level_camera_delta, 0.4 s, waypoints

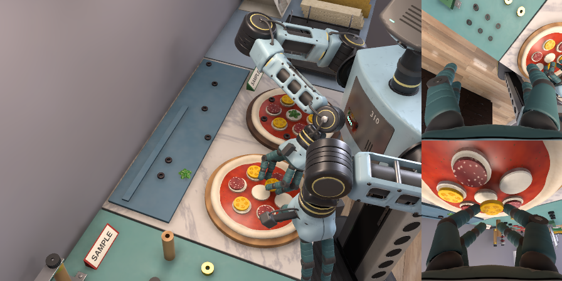R 169 884 673, -58 76 -28, 45 0 -90, 34, tips 19 -25 131, 19 26 130, -19 17 129, -19 -18 130. L 178 698 389, 0 100 0, -22 0 98, 112, tips 19 66 131, 19 -66 131, -19 -66 131, -19 66 131. Base. Camera 964, 1 73 68, 100 -2 0

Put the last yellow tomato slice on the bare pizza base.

R534517474500500500486t500504499i500494499m500500500r500501500 L500500500500500500500
